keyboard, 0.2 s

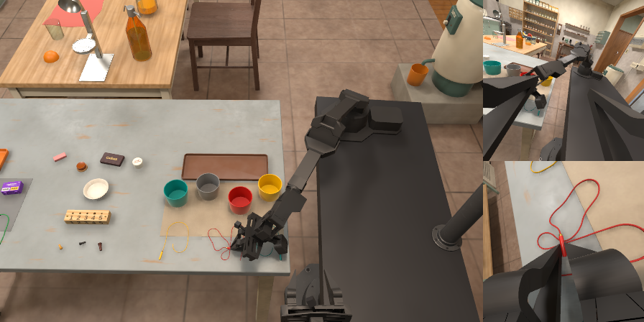R -33 1116 512, -60 80 -5, 12 16 98, 5. L 152 874 331, 0 11 99, 100 -2 0, 66. Camera 1127, -1 79 61, 100 1 0

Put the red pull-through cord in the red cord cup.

R> r4 w2 i1 e1 x5
